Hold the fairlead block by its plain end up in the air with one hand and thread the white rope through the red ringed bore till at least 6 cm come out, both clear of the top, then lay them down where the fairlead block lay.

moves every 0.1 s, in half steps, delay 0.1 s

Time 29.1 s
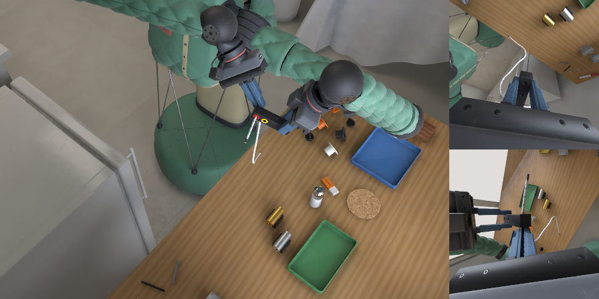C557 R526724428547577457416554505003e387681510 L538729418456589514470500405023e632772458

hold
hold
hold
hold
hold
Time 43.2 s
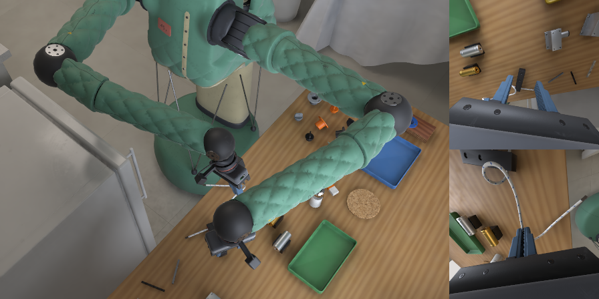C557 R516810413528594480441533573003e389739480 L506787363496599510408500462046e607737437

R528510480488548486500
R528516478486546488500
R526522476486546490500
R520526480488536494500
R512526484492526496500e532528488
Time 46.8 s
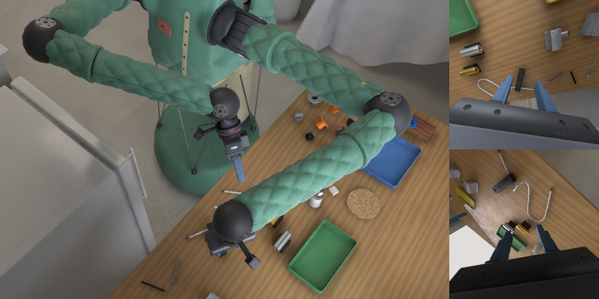C557 R515787417522586454489550586050e385723486 L506787363496599510408500462046e607737436

done
